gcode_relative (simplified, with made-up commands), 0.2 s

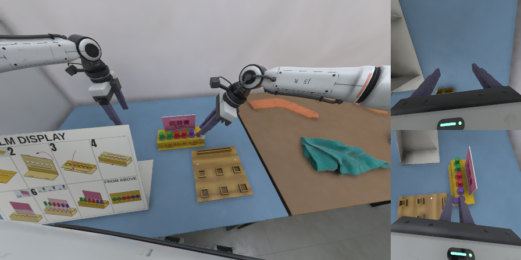R 506 31 107, -2 50 -87, 100 3 -1, 18. L 530 390 119, 1 1 -100, 96 27 2, 102. Base. Head 8 48. Camera 148 11 499, 66 9 -74, 14 -99 0

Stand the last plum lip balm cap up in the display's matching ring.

T1 G91 G1 X16.5 Y15.4 Z-1.3 A0.0 B0.0 C0.0 S15.2
